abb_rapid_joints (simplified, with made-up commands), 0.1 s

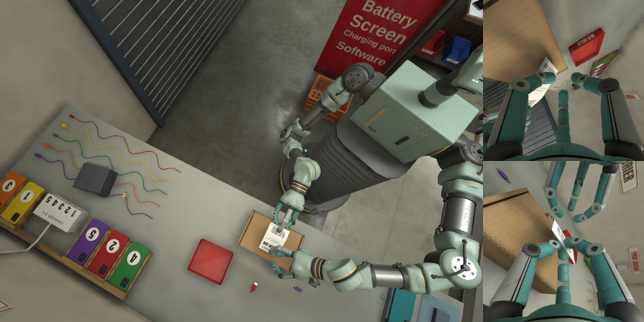R joints 31 10 -33 117 23 -77 106, 617 -27 1005, 91 33 -26, 42 -77 48, 0, tips 0 -7 146, 7 5 146, -6 3 146. L joints 96 24 -104 71 -81 42 56, 701 27 1012, 41 -58 -70, 86 50 9, 29, tips 0 23 147, 20 -11 147, -19 -11 147. Torso joints 367. Base. Camera 755 -128 1857, -24 -21 -95, -72 69 3
T_ROB_R: MoveAbsJ [31.0,10.0,-33.3,117.2,22.6,-77.1,106.2], v10, fine, tool0;
T_ROB_R: g_MoveTo 0.0;
T_ROB_R: Set_thumb [0.0,-6.5,146.2];
T_ROB_R: Set_index [7.3,4.6,146.3];
T_ROB_R: Set_middle [-6.3,3.2,145.8];
T_ROB_L: MoveAbsJ [96.1,24.1,-104.0,71.0,-81.2,42.4,56.2], v10, fine, tool0;
T_ROB_L: g_MoveTo 29.0;
T_ROB_L: Set_thumb [0.0,22.5,146.7];
T_ROB_L: Set_index [19.9,-11.3,146.6];
T_ROB_L: Set_middle [-19.1,-11.2,146.6];
Set_torso [366.8];
Set_base [0.0,0.0,0.0];

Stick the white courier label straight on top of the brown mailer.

T_ROB_R: MoveAbsJ [30.4,9.8,-33.6,116.8,21.5,-76.1,105.9], v50, fine, tool0;
T_ROB_R: Set_thumb [0.0,1.5,141.5];
T_ROB_R: Set_index [-2.6,-1.2,140.5];
T_ROB_R: Set_middle [1.9,-1.6,140.9];
T_ROB_L: MoveAbsJ [95.3,22.7,-104.0,69.6,-81.4,41.6,56.4], v80, fine, tool0;
T_ROB_L: g_MoveTo 29.6;
T_ROB_L: Set_thumb [0.0,22.9,146.9];
T_ROB_L: Set_index [20.2,-11.4,146.7];
T_ROB_L: Set_middle [-19.4,-11.4,146.7];
Set_base [0.0,-0.1,0.0];
